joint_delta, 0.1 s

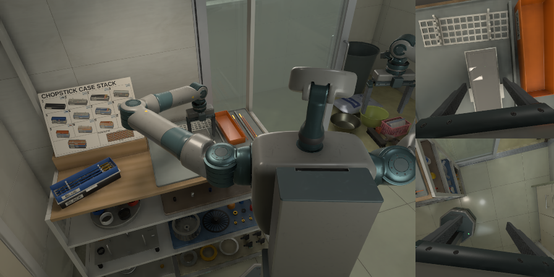R joints 134 65 -112 117 -66 98 -130, 469 -378 278, 0 0 -100, 0 -100 0, 128. L joints 96 58 -103 103 -89 82 66, 589 373 55, 0 0 -100, 36 -93 0, 106. Torso joints 649. Base. Camera -570 186 951, 78 11 -61, 8 -99 -7

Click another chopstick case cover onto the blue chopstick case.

L495499499499497496495500 B500500500
